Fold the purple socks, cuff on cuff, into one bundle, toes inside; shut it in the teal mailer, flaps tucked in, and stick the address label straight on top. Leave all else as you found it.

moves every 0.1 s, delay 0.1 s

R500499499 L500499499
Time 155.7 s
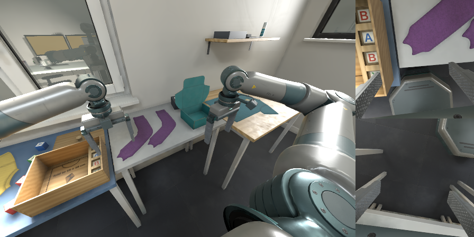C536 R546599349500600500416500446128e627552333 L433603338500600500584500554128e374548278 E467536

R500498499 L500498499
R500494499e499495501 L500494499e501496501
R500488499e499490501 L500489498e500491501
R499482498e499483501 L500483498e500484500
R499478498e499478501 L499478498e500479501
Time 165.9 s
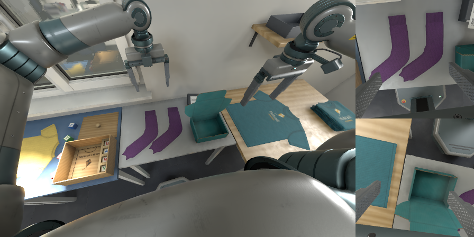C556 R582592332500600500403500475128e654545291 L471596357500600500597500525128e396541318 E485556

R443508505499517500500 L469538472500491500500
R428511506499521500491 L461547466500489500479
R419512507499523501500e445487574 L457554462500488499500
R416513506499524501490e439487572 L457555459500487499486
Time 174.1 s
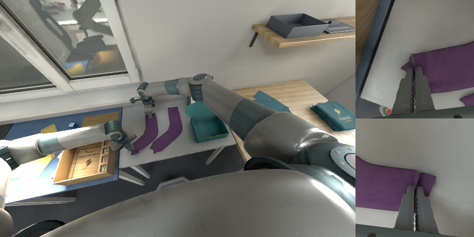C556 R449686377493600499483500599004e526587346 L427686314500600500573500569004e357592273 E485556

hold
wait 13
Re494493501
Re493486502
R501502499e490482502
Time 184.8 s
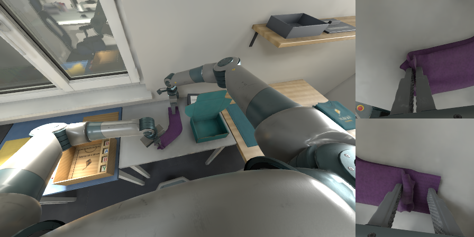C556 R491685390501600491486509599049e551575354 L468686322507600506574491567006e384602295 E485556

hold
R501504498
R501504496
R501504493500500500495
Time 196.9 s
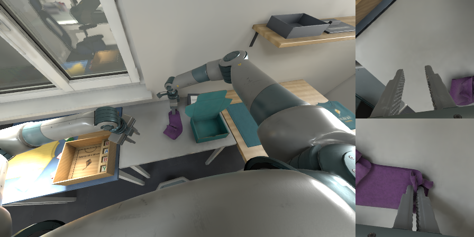C557 R492682383500600499490501600007e557569355 L441655319506599516537483591040e358585278 E485556

R505463469512512501505
R505470465510512500500
R503480460509512499500
R500487456509513499500
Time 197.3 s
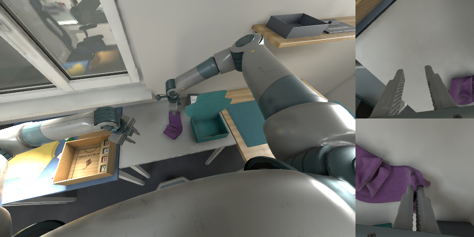C556 R493670373500599514504486599006e564557357 L440655320506598516537483591040e357585279 E485556

R496497455509514499500e482503501
R494505457510515499500
R492517463510515498500 L501499499
R491525470510515497500
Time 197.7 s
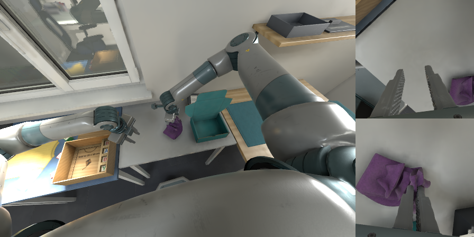C556 R492669357505597525520474594006e559556357 L440654320506598516537483591040e357585279 E485556

R493530478509513497500
R495527485508511498500
R497517489505507499500
R497505489503503500510
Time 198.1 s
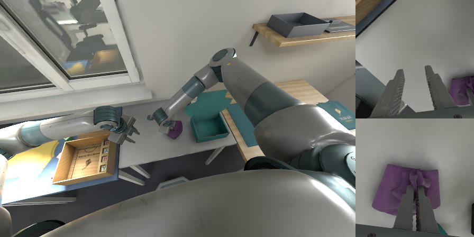C556 R489678350513593534533464587006e547568355 L441654320506598516537483591040e358585279 E485556

R497497489501501500500
R497493489499500500520
R498489493494500501500
R501484498489500502500e518481505
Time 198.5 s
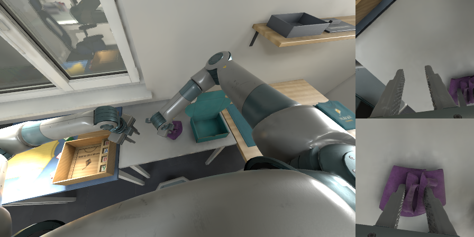C556 R488678346514593534535463586036e543570355 L441654320506598516537483591040e357585279 E485556

R505481506482501504500
R507480513476501505495
R510488522472502506500
R511496530472502506495
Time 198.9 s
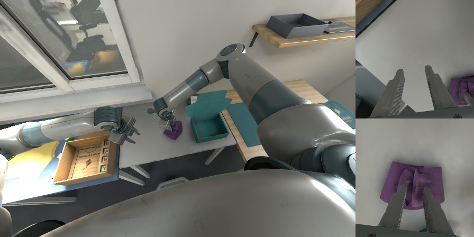C556 R489673349510599512536485592031e552564356 L441655320506598516537483591040e358585279 E485556

R512505531474502506500
R510511526479501505495
R507517516487501503500
R504524506494500502495
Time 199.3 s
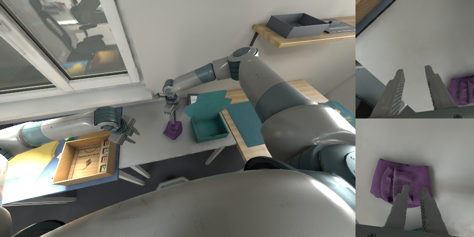C556 R493675359503598482539516591021e564566356 L440655319506599516537483591040e357585278 E485556

R501526500
R500525498500500500495
R499516495
R498506493501500500497
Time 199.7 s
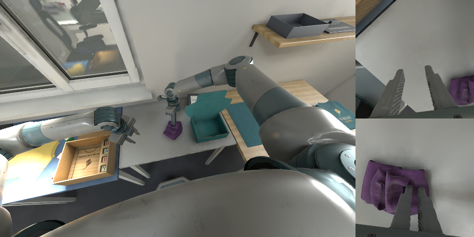C556 R493684360502598478539519590011e563574354 L441655319506598516537483591040e357585278 E485556

hold
hold
hold
hold
R498500492500500500516
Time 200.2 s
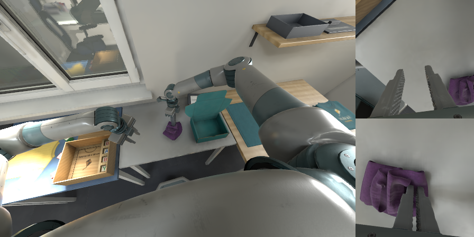C556 R493684359502598479539519590006e562574354 L441655320506598516537483591040e357586279 E485556

R496499487500500500539
R495498483
R495498482500500500531
R494497482
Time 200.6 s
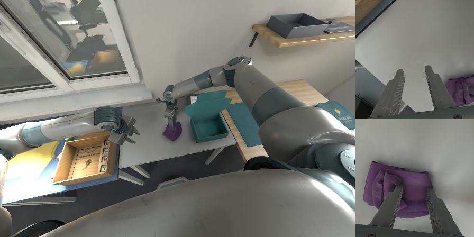C556 R491683355502598479539519590060e562574354 L441655320506598516537483591040e357585279 E485556

R494496481500500500525
R494496483
R495496484500500500523e493497501
R497496488
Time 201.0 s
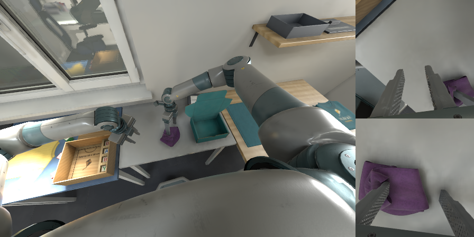C556 R489683349502598479539519590110e561574354 L441655320506598516537483591040e357585278 E485556

R498495492500500500504
R499486496
R500476498
R501471499
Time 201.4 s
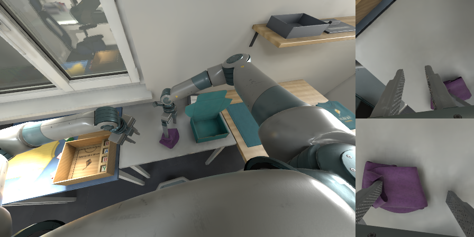C556 R488680347502598479539519590123e560572355 L441655320506598516537483591040e357585278 E485556

R501473499500499500500
R501482499500495500500
R502490500500489501500
R503494500501482502500
